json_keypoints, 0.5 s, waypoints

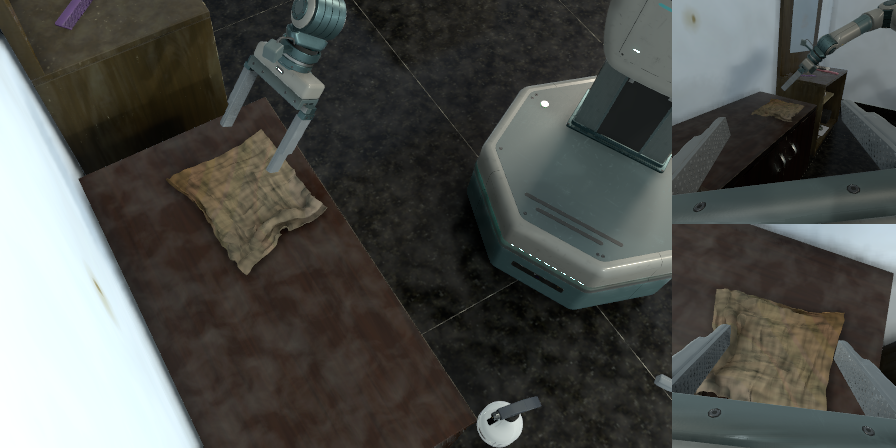R 628 -556 655, 61 -15 -78, -25 -97 0, 119. L 630 175 807, 4 -100 -7, -98 -5 21, 128. Camera 1133 -57 1664, -40 -25 -88, -55 83 1
{"right": {"points": [555.2, -537.8, 748.1, 645.4, -488.8, 654.7, 611.1, -624.0, 654.8]}, "left": {"points": [625.1, 294.9, 815.8, 557.3, 171.5, 823.1, 701.7, 179.1, 791.7]}}

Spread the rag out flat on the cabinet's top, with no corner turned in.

{"right": {"points": [531.1, -491.5, 774.7, 621.1, -438.9, 679.9, 583.9, -582.1, 680.5]}, "left": {"points": [625.6, 294.9, 815.4, 557.8, 171.4, 822.6, 702.3, 179.1, 791.4]}}
